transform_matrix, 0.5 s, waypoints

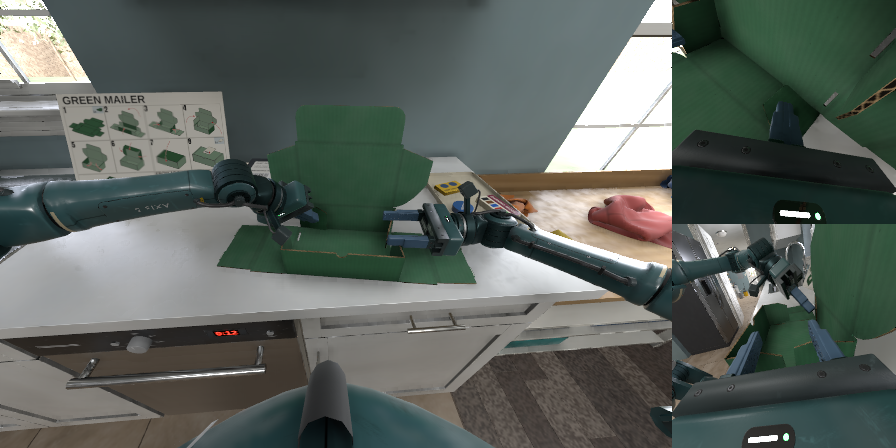R 462 -126 996, 7 100 -1, 100 -7 2, 65. L 536 40 967, 46 -53 -71, 13 83 -54, 0. Base. Head -2 40. Camera 113 -2 1298, 77 -2 -64, -3 -100 0
right matrix: -0.020 0.997 0.071 0.462 0.007 -0.071 0.997 -0.126 1.000 0.021 -0.006 0.996; gripper: 0.065
left matrix: -0.877 0.127 0.464 0.536 -0.163 0.830 -0.534 0.040 -0.453 -0.543 -0.707 0.967; gripper: 0.000
base: 0.000 0.000 0.000
head: -0.031 0.696

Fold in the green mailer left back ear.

right matrix: -0.014 0.998 0.066 0.459 0.027 -0.066 0.997 -0.127 1.000 0.015 -0.026 0.981; gripper: 0.066
left matrix: -0.911 0.123 0.393 0.498 -0.079 0.885 -0.459 0.070 -0.404 -0.449 -0.797 1.017
head: -0.028 0.695
